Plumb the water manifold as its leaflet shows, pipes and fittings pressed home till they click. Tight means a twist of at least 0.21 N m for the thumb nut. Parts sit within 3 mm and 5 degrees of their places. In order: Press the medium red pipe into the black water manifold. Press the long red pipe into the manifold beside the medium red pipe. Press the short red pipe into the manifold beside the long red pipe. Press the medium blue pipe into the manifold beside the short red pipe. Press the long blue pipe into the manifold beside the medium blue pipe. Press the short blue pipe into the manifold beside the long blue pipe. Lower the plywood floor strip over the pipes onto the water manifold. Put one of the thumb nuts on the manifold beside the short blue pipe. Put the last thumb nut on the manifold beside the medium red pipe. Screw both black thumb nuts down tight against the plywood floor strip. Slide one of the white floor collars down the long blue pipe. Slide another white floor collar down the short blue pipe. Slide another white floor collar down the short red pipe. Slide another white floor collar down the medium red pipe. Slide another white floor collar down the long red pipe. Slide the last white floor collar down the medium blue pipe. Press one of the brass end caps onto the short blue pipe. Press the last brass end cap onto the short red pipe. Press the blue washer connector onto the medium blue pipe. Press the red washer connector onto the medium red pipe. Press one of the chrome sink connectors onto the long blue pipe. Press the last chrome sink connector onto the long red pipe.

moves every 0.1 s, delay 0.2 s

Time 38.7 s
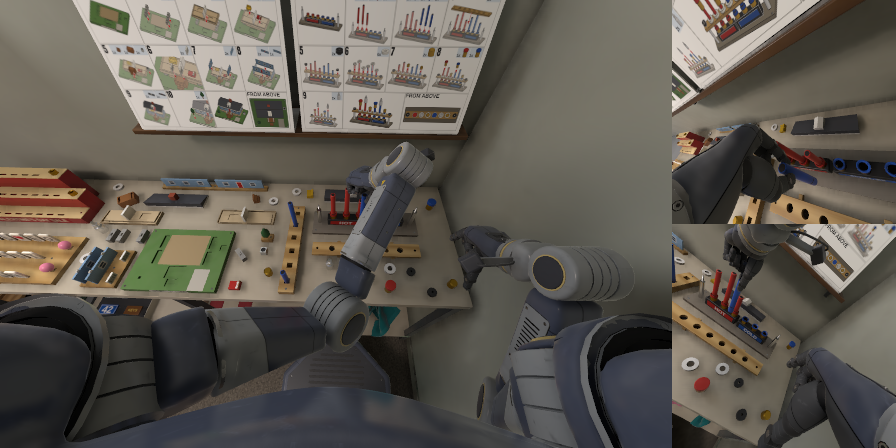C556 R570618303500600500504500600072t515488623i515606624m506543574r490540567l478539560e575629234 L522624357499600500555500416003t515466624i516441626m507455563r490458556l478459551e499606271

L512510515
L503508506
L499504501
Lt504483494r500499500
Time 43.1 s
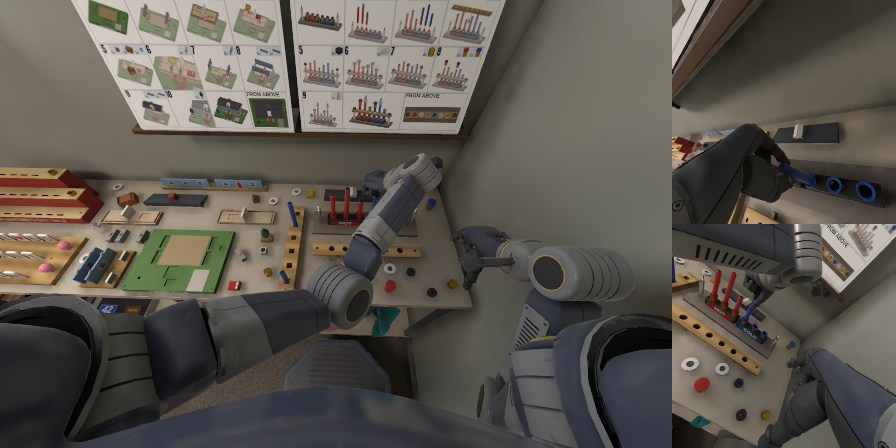C556 R570618303500600500504500600072t515488623i515606624m506543574r490540567l478539560e575629233 L532637366498600503554504416002t514466624i516442626m507455563r490457556l478459551e501599278

L498500498t501491497i501509497
Lt500501500i500499500
Lt500502500i500498500
Lt500503500i500498500
Lt500504500i500497500
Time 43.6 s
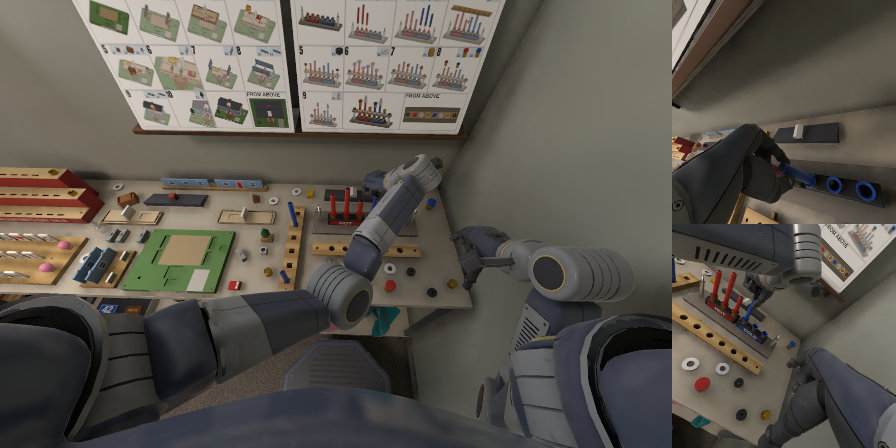C556 R570618303500600500504500600072t515488623i515606624m506543574r490540567l478539560e575629234 L532637366498600503554504416006t514468624i516439626m507455563r490457556l478459551e501599278

Lt500505500i499494499m500502503r500502503l500500503
Lt501503500i499496499m500501503r500501503l500501503
L499499499t501501500m499501507r500502506l501502506
L499498499t501503500i500496500m499499505r500500504
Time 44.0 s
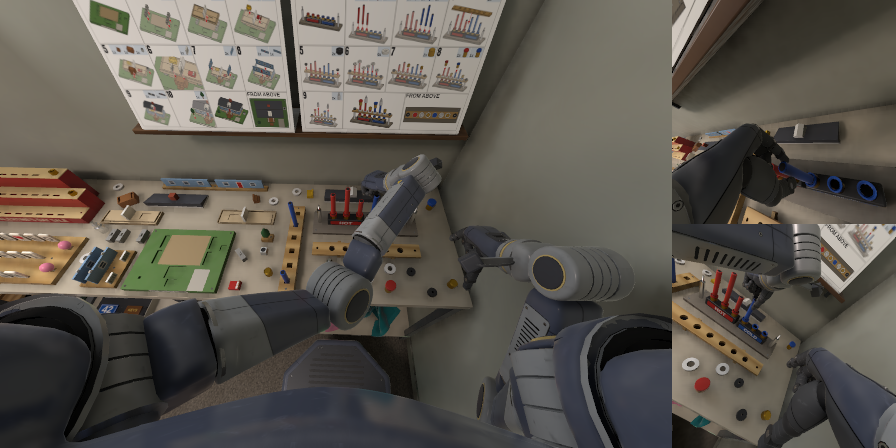C556 R570618303500600500504500600072t515488623i515606624m506543574r490540567l478539560e575629234 L532637366498600503554504416012t514473624i515434625m507456565r490458558l478459553e501599278

L499489499t500506500i500494500m500500503r500500504l500500503
L498479499500501500500m500500502r500500502l500500502
L491473499500503500500m500500502r500500502
L482471499500505500500m500500502
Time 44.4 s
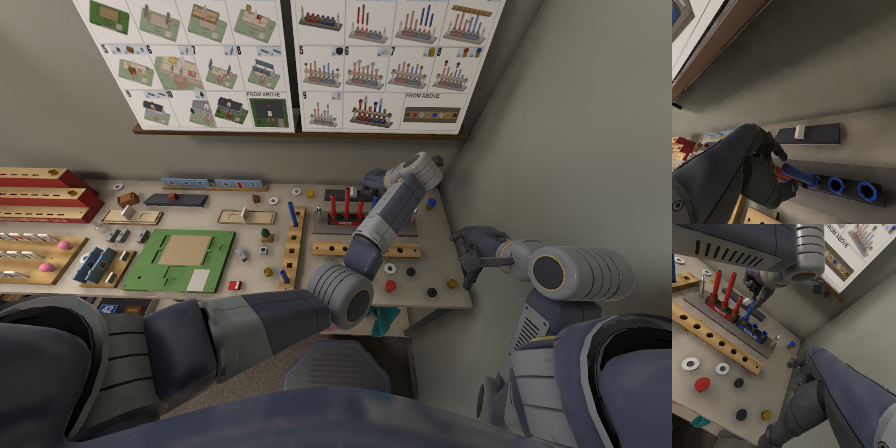C556 R570618303500600500504500600072t515488623i515606624m506543574r490540567l478539560e575629234 L532633366498600503554504416020t515477624i515429625m506456570r490459564l478460558e501598278

L469475499500508500500m500500502r500500501l501500501
L458481499499511500500m500500502r500501501e490517492
L451489497499513500500m500500502
L449495496499513500500r500501501
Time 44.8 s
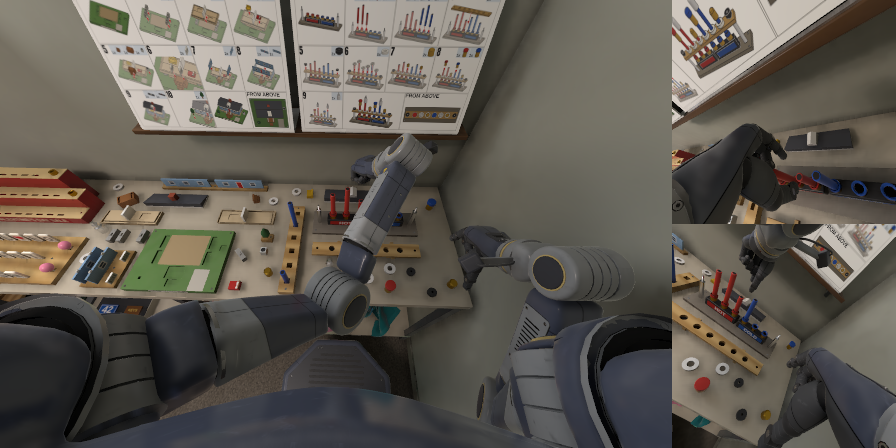C556 R570618303500600500503500600072t515488623i515606624m506543574r490540567l478539560e575629234 L519622366499600503543503410021t514479624i515428625m506457573r490459565l479461559e498603276

L449500497499512500500
L449504497499512500500
L449508496499513501500
L450510495500513500500
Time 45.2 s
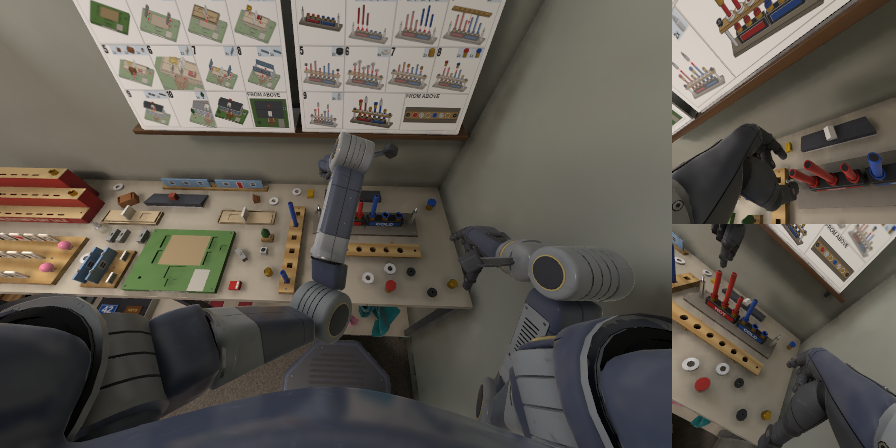C556 R570618303500600500503500600072t515488623i515606624m506543574r490540567l478539560e575629234 L497622365500600502525502403021t514479624i515428625m506457574r490460566l479461560e490613274

L451512495500513500500
L452514495499512500500e481511500
L457514496499511500500e484508501
L464513496499510500500e485507501
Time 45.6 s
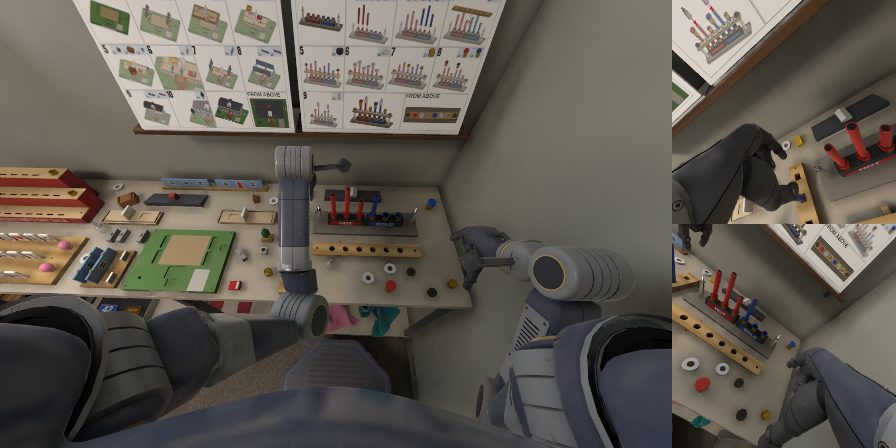C556 R570618303500600500504500600072t515488623i515606624m506543574r490540567l478539560e575629234 L478627363499600501507501400021t514479624i515428625m506457574r490460566l479461560e482619273

L474509497
L485505498500502500500
L494502498
hold
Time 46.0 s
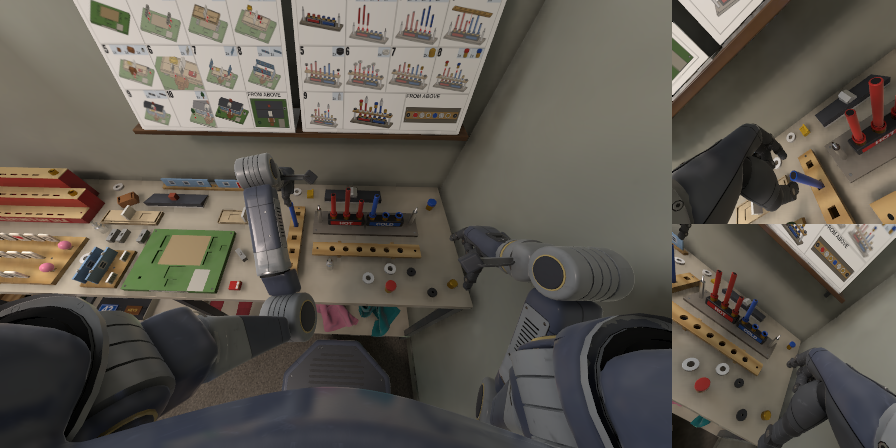C556 R570618303500600500504500600072t515488623i515606624m506543574r490540567l478539560e575629233 L464632362500600500496500400021t514479624i515428625m506457574r490460566l479461560e475622273

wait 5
L500500499
hold
hold
hold
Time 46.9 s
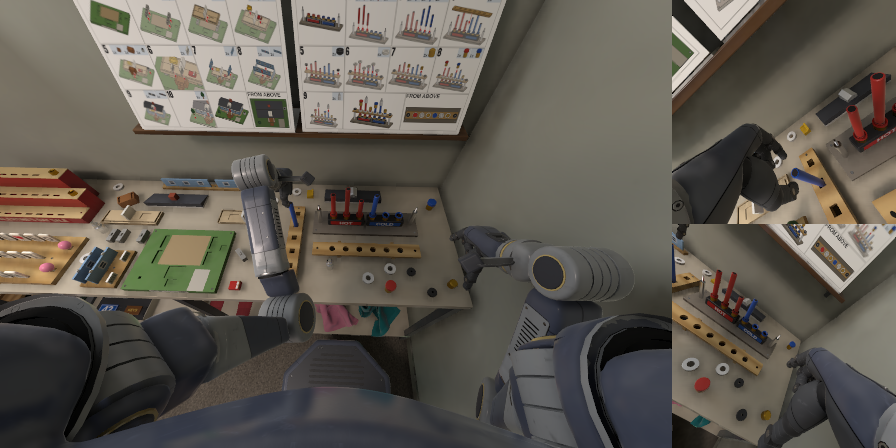C556 R570618303500600500504500600072t515488623i515606624m506543574r490540567l478539560e575629234 L464632362500600500496500400021t514479624i515428625m506457574r490460566l479461560e475622273

L499508499500499500500t501495500i500504500
L499516498
L499517498i500504500
L499515499t500496500i500505500
L499510499
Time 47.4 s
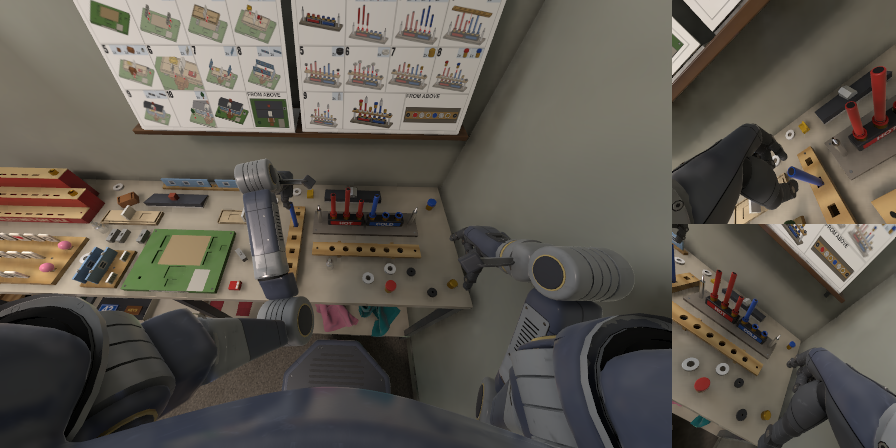C556 R570618303500600500504500600072t515488623i515606624m506543574r490540567l478539560e575629234 L463637362500600500496500400016t515474624i515431625m506457574r490460566l479461560e473624270

L500505499t500496500i500505500
L500501499t500496500i500505500
Li501505500
Lt500496500i501505500
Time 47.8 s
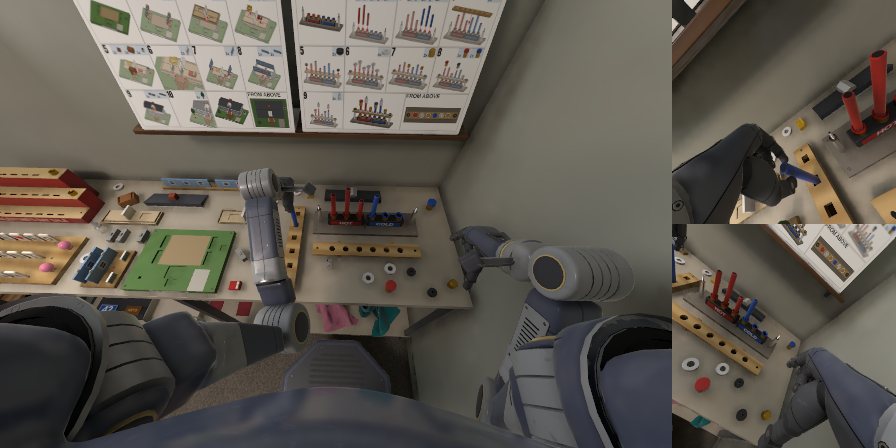C556 R570618303500600500504500600072t515488623i515606624m506543574r490540567l478539560e575629234 L464641362500600500496500400009t515470624i515436625m506457574r490460566l479461560e472625268

Lt500496500i501505500
Lt500497499i500503499
Lt500491497i501509496m500500498r500500498l500500498
L499498499t501485495i502515494m500500497r500500497
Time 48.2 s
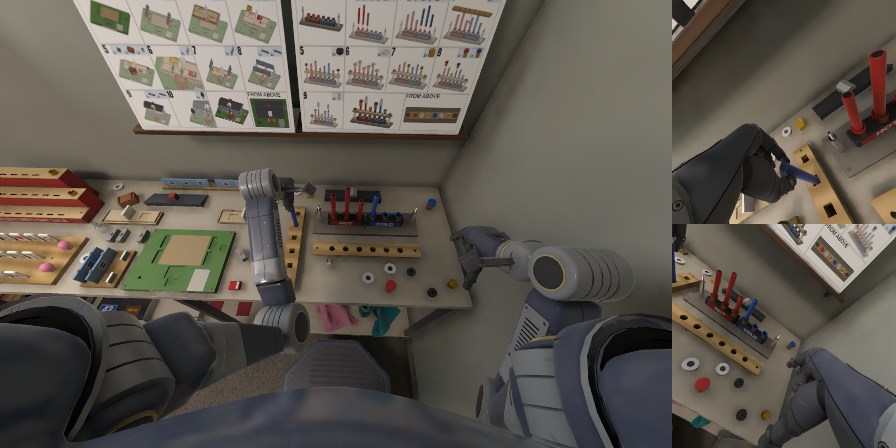C556 R570618303500600500504500600072t515488623i515606624m506543574r490540567l478539560e575629234 L463641362500600500496500400004t515468625i516440626m506457574r490460566l479461560e472625268

L499489499t502484494i503516494m500500497r500500497l501500497
L500479499t502484494m500500497r500500497
L504473496t502484495m500500497r500500497l501499498
L509472492500502500500m500500497r500500497l500500498
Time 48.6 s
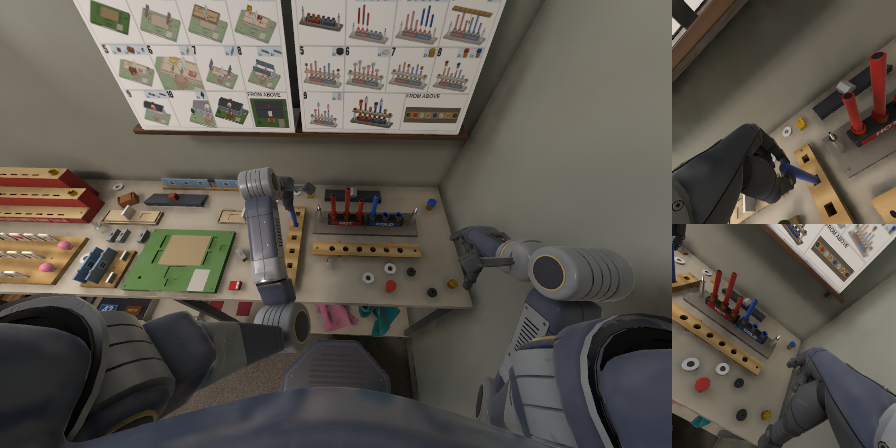C556 R570618303500600500504500600072t515488623i515606624m506543574r490540567l478539560e575629234 L463637362500600500497500400003t515466624i516441625m506456571r490460563l479461557e474624270

L521477484500505500500m500500497r500500497l500500498
L533484478499507500500e510500491
L540490476499508500500m500500497r500499497l500499498e510501487
L544492478500509499500e507501486
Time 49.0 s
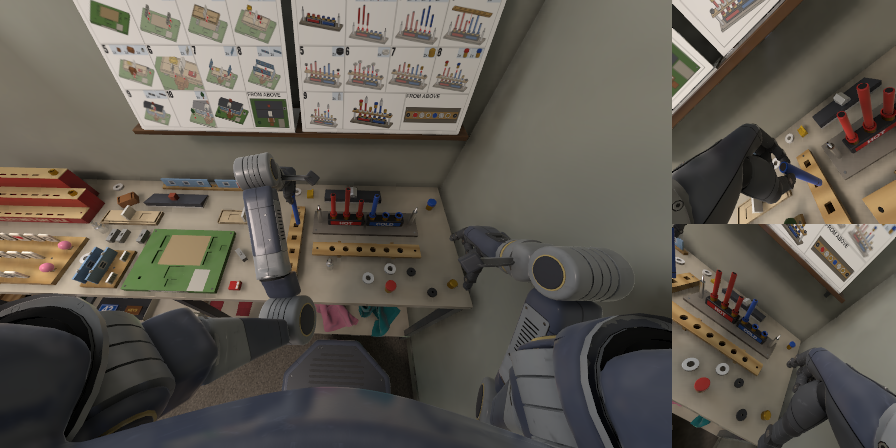C556 R570618303500600500504500600072t515488623i515606624m506543574r490540567l478539560e575629233 L471627357500600500491500400003t515466624i517441625m507456567r490460559l479460554e477622270

L547494482500509499500m500500497l500499498e507500489
L548495486500509500500e510498493
L549496491500509500500m500499498r500499499l500499499
L549495496499509499500
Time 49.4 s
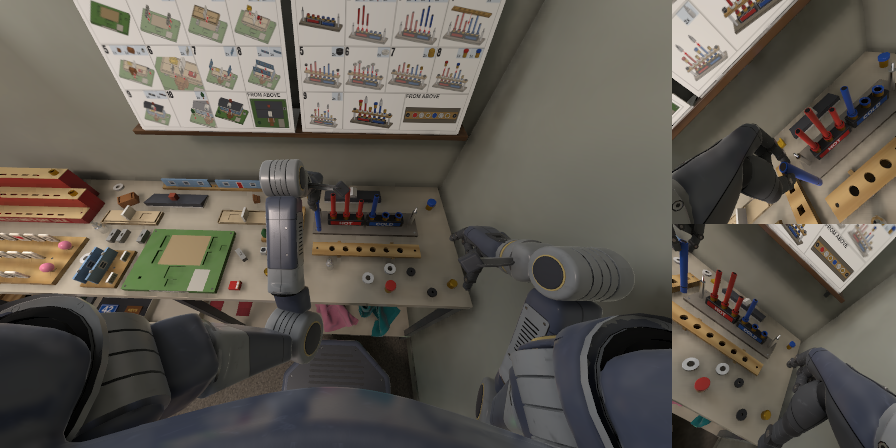C556 R570618303500600500504500600072t515488623i515606624m506543574r490540567l478539560e575629234 L491624348500600500478500402003t515466624i517441625m507456564r490459557l478459552e480622265

L549495501499509499500
L549495506500508500500r499498499
L547495512501508500500
L545495517501509499500
